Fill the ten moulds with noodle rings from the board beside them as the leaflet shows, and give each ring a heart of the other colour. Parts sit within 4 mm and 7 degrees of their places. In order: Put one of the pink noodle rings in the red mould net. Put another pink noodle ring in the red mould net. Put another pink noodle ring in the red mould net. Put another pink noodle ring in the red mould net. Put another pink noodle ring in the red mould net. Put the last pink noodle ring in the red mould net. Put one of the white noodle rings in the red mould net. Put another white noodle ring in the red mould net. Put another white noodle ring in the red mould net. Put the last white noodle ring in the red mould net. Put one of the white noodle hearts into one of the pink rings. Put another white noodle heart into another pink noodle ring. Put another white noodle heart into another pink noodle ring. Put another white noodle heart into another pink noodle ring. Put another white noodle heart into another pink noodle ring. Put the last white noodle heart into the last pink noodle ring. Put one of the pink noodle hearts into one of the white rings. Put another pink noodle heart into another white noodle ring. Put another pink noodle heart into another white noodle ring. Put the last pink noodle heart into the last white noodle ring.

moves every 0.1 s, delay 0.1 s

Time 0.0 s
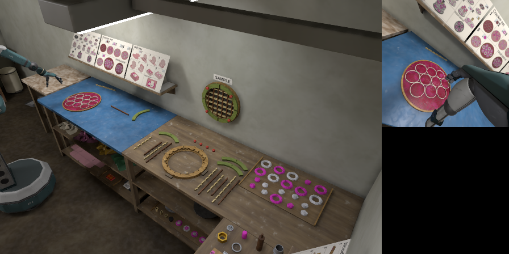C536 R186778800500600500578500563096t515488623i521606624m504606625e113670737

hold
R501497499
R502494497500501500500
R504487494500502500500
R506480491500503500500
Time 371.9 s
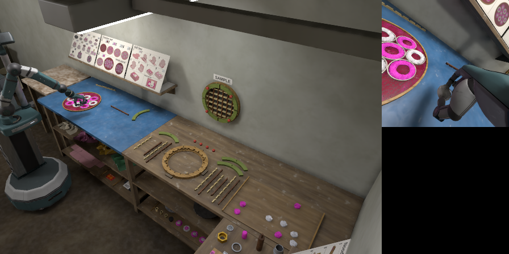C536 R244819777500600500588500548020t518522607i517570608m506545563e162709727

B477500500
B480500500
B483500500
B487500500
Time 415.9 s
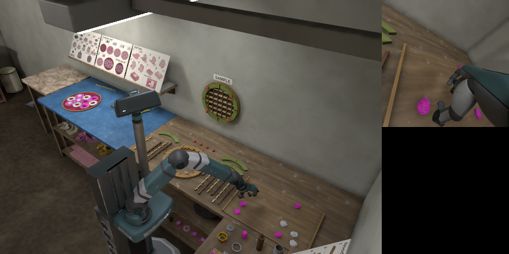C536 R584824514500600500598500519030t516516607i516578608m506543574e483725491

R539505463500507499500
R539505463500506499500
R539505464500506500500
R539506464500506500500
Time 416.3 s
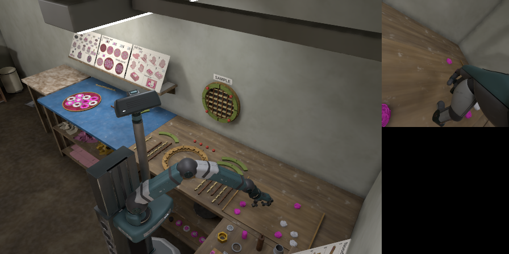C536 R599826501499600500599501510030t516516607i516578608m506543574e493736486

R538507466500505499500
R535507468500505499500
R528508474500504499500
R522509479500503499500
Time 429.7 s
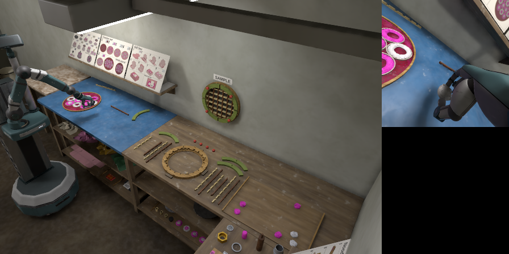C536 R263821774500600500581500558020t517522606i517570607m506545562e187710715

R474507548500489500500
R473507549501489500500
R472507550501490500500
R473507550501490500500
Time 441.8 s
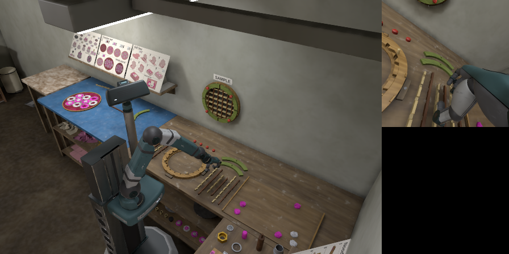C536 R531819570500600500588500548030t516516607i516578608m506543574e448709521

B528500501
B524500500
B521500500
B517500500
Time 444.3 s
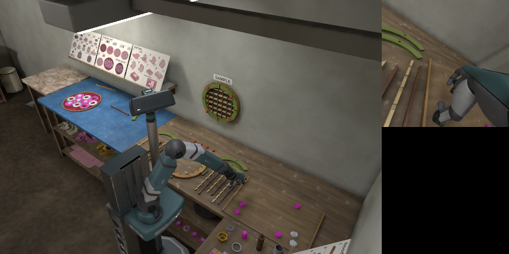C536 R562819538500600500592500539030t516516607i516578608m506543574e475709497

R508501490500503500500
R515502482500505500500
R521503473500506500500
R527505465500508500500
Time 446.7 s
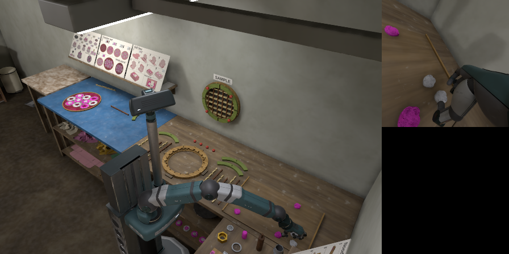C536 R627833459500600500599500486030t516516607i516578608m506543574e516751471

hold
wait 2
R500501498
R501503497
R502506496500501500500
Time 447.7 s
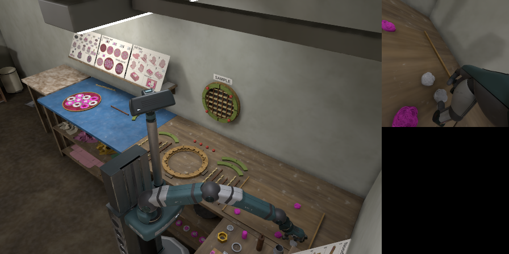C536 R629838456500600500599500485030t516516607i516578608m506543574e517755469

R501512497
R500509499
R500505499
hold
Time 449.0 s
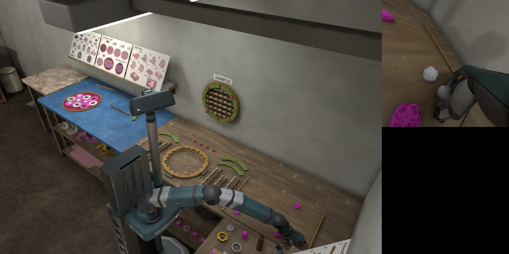C536 R629842455500600500599500484022t517521607i517572608m506543574e518758469

Rt500503499i500496498m500500497
Rt501505499
R500494500m500500497
R499487501t501506499i501494499m500500497
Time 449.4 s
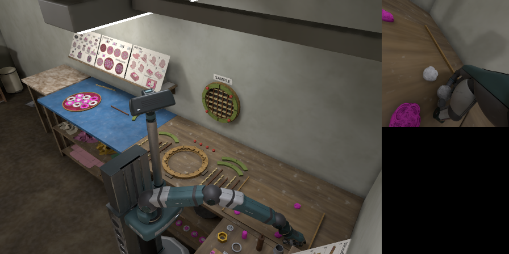C536 R629841455500600500599500484021t517521606i517571607m506543571e518758469

R495479506500499500500t500506499m500500497
R490473514500498500500m500500497
R481473525500497500500m500500497
R473477535500495500500m500500497
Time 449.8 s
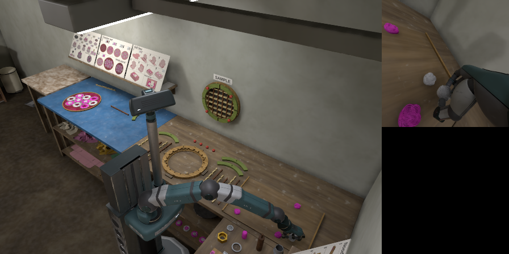C536 R624832461500600500599500487020t517522606i517570608m507544568e514746472

R468483541500494500500
R467488544500494501500m500500497
R466492545500493501500
R466494545500493501500
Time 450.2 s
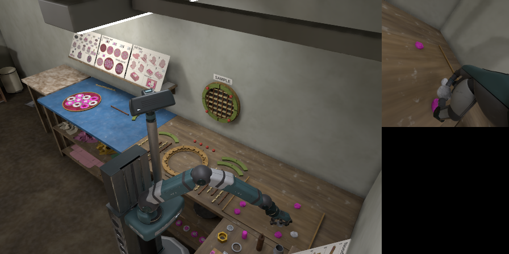C536 R608826481501600500600499498020t517522607i517570608m507544564e504730479

R466494546500493501500m500501498
R467495547500492501500
R467495547500492501500
R466495546500492501500
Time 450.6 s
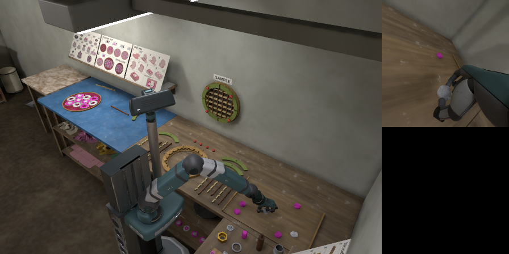C536 R595824498501600500600499508020t517522607i517570608m507545563e494720486

R466495546500491501500
R466495547500491501500
R467495547501491501500
R466495547500490501500
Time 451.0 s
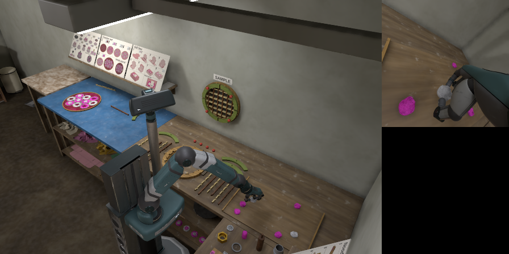C536 R580821516500600500598500522020t517522607i517570608m507545563e485714492

R467495546500490500500
R469495543500491500500
R473496537500492501500
R478497530500493501500
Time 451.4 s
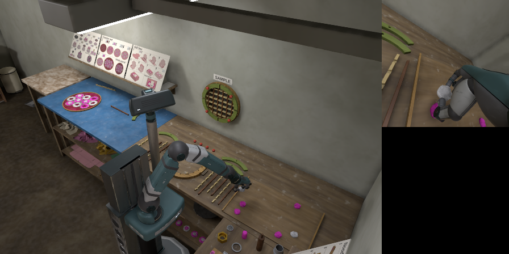C536 R565819535500600500593500537020t517522607i517570608m507545563e477710496

R485498522500495500500
R490499515501497500500
R495499509
hold
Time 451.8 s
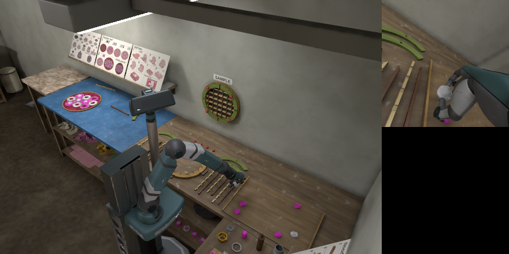C536 R562819540500600500592500540020t517522607i517570608m507545563e475709497

hold
hold
B500500505
B500500518
B500500532
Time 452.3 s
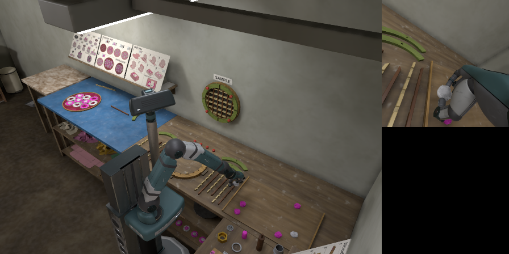C536 R561819541500600500591500541020t517522607i517570608m507545563e475709499

R499500501 B500500536
B500500526
R500500499
B497500500
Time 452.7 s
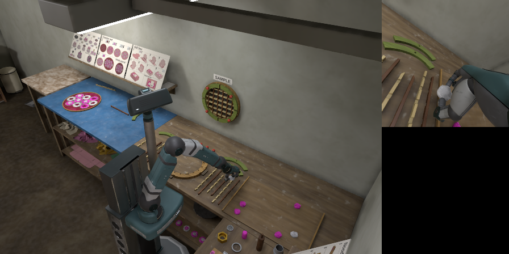C536 R556819553500600500587500549020t517522607i517570608m507545563e474709502

B493500498
R499499500 B489500500
B486500502
B482500502
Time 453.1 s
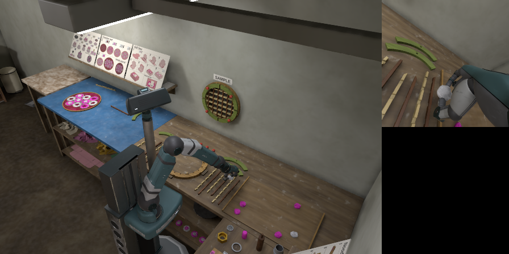C536 R554819553500600500588500548020t517522607i517570608m507545563e471709504

R500500500 B479500503
B476500503
B472500503
B468500503
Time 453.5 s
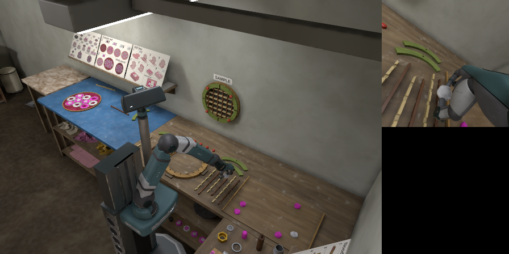C536 R546819559500600500588500548020t517522607i517570608m507545563e462709510

B465499503
B462499503
B459499502
B456499501
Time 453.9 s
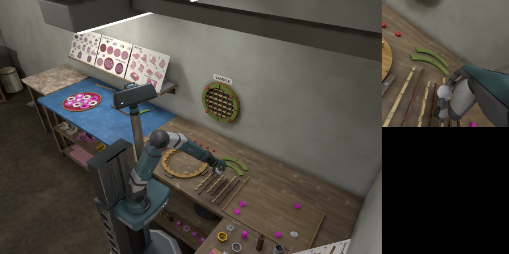C536 R534819568500600500588500548020t517522607i517570608m507545563e449709520

B453499500
B450499499
Rt501505498 B447500498
B445500497
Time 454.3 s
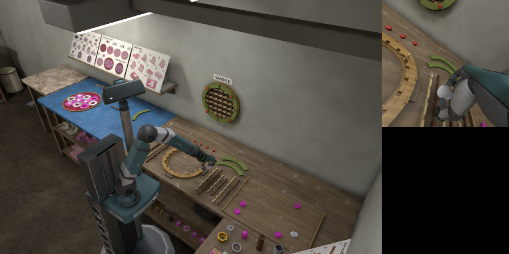C536 R516819580500600500588500548020t517522607i517570608m507545563e431709532

B442500499
B440499499
B438500498
B436500497
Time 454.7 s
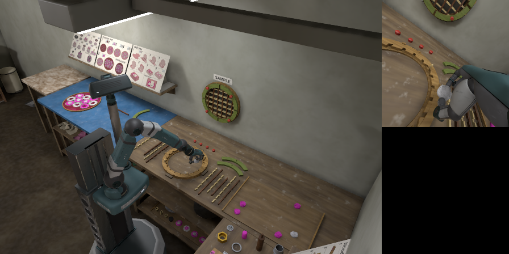C536 R496819595500600500588500548020t518522606i517570608m507545563e410709547

B434500498
B431500499
B430500498
B429500498
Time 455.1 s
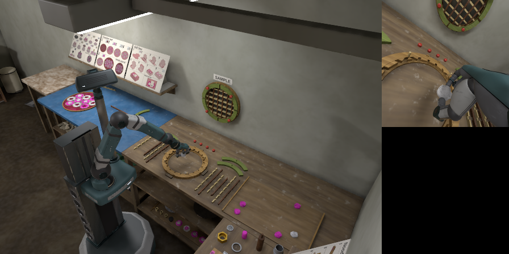C536 R472819611500600500588500547020t518522606i517570608m507545563e386709564

B428500498
B427500498
B425500498
B424500498
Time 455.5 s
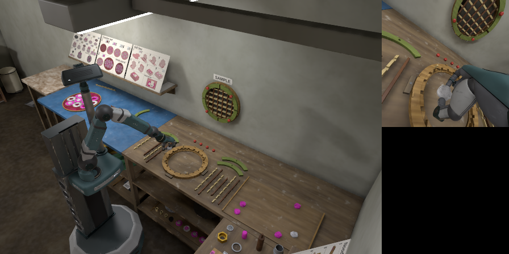C536 R447819629500600500588500547020t518522606i517570608m507545563e360709583

B424500498
B424500498
B424500498
B423500498
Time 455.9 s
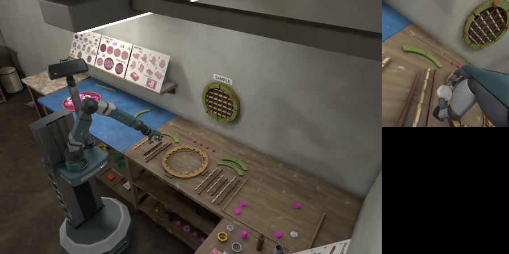C536 R417819650500600500589500546020t518522606i517570608m507545563e334709602

B423500498
B424500498
B425500498
B425500498
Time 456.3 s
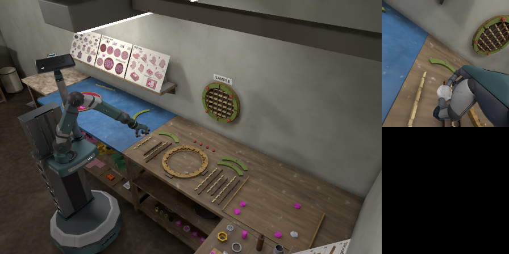C536 R394819667500600500589500546020t518522606i517570608m507545563e307709621

B425500498
B427500498
B428500498
B429500498
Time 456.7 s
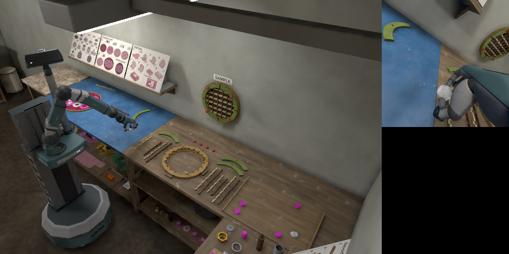C536 R369819685500600500589500545020t518522606i517570608m507545563e281709641

B431500498
B433500499
B434500499
B436500498
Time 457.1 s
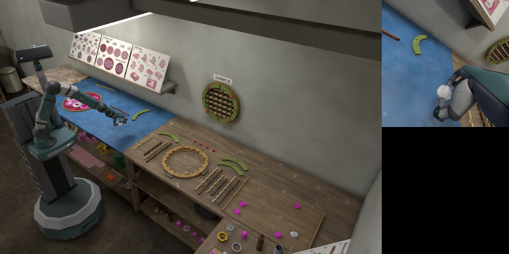C536 R345819703500600500589500545020t518522606i517570608m507545563e258709658

B438500498
B440500499
B443500499
B445500499
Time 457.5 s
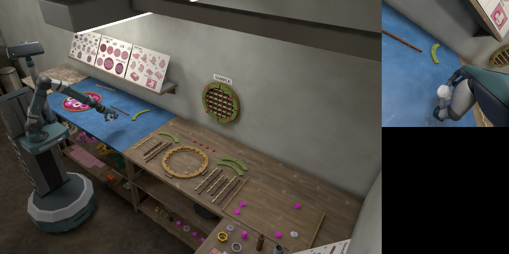C536 R324819719500600500589500545020t518522606i517570608m507545563e237709674

B448500498
B451500498
B453500499
B456500499
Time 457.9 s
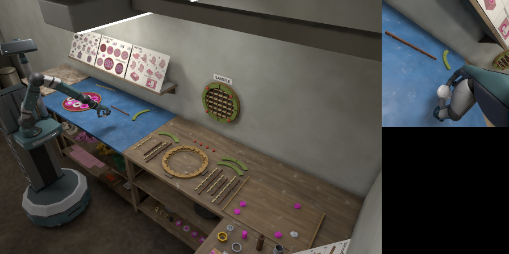C536 R307819732500600500590500544020t518522606i517570608m507545563e220709687

B460500499
B463500499
B466500499
B469500499
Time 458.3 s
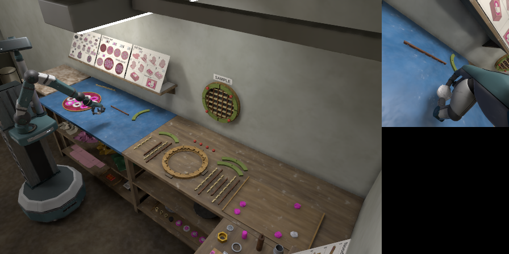C536 R292819743500600500590500544020t518522606i517570608m507545563e207709697

B472500500
B476500500
B480500500
B483500500
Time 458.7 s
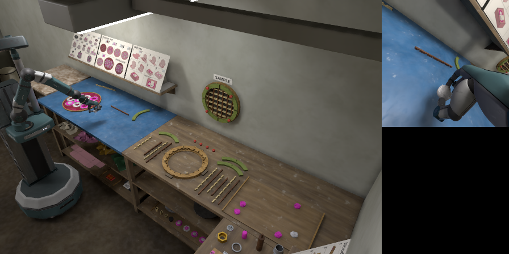C536 R284819749500600500590500544020t518522606i517570608m507545563e198709704

B487500500
B491500500
B494500500
hold
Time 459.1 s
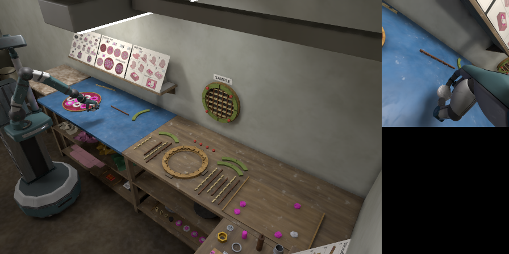C536 R280819752500600500590500544020t518522606i517570608m507545563e195709706

hold
hold
R498500505500499500500
R496501512500497500500
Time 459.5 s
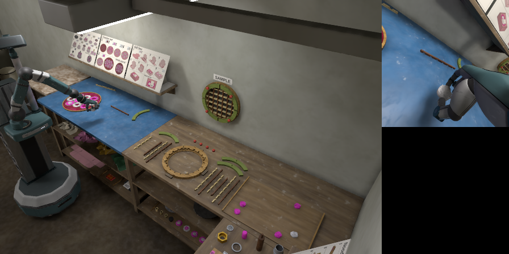C536 R280819752500600500590500544020t518522606i517570608m507545563e195709707

R494502521500495500500
R492503530500494500500
R488504540500492500500
R485505548500490500500
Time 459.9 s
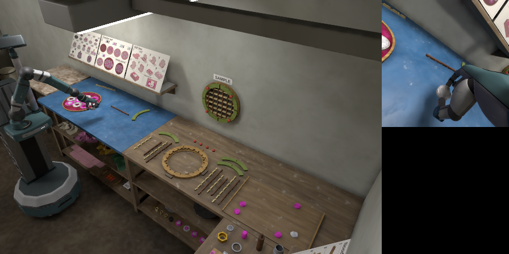C536 R276820765500600500585500553020t518522606i517570608m507545563e195711711

R484505552500490500500
R484506553500490500500
R483505553501490500500
R483505553501491500500
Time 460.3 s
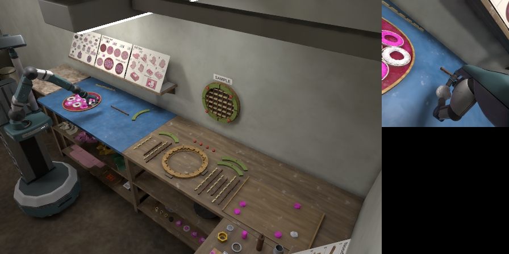C536 R269822787500600500576500565020t518522606i517570608m507545563e197715721

R483505553501491500500
R483505553500491500500
R483505554500491500500
R483506553501492500500t499505498i501494499
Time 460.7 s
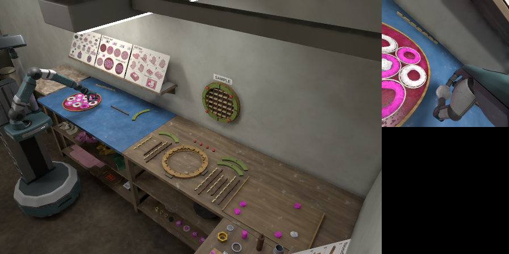C536 R263824807500600499568501574020t518522606i517570608m507545563e197722732

R483506552501492500500
R484506552501493500500
R484507550501493500500
R485508547501494500500
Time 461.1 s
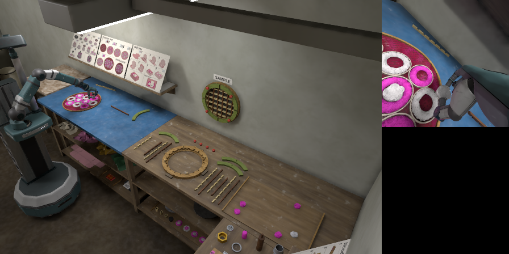C536 R256827829500600499559501581020t517523606i517571608m507545563e197731743

R488508539501495500500
R490509530501496500500
R493508519501497499500
R496507511
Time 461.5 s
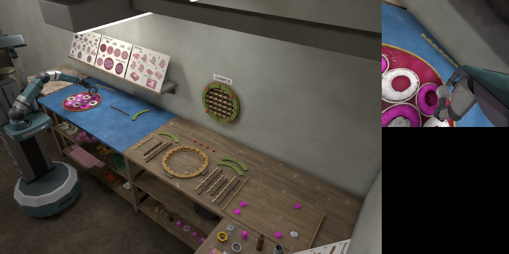C536 R251831844500600500553501585020t517523606i517571608m507545563e197740751

R498504504
hold
hold
R499505497
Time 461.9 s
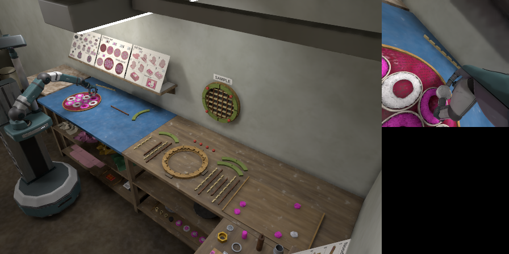C536 R250833846500600500552500585020t517523606i517571608m507545563e197741751

R499510494
R499512492
R499512493
R499511495
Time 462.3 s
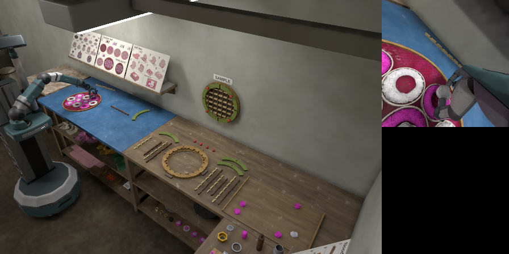C536 R250837843500600500552500585020t517523606i517571608m507545563e197741751

R500508498
R500505499
R500503499
hold
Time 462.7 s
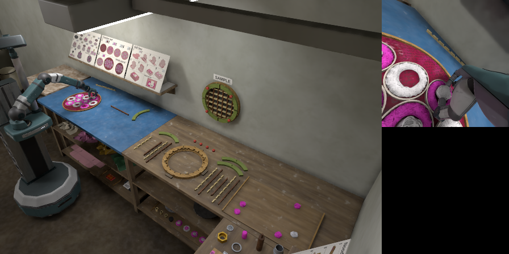C536 R250840843500600500552500585020t517523606i517571608m507545563e198742752

hold
hold
R500499500t500502499i500497499
R500498500t501500500i500499500
R500496500t500498500i500502500
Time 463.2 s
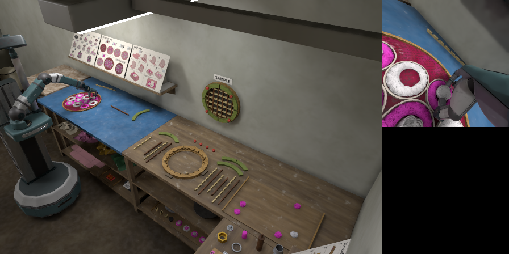C536 R250840843500600500552500585020t517523606i517571608m507545563e198742752

R500494500t499495501i500504500
R499491500t497493501i499508499m500499503
R500487499t499495500m500499506
R501478495500501501500i499504499
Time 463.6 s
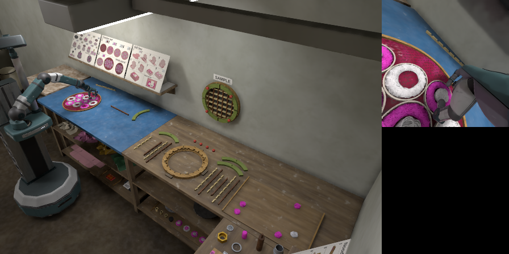C536 R250837843500600500552500585028t515517607i517576608m507544564e197740751

R503469490500502501500m500500506
R507467477500503500500i500499500m500500506
R511470464500504500500
R513477455500506500500m500500503
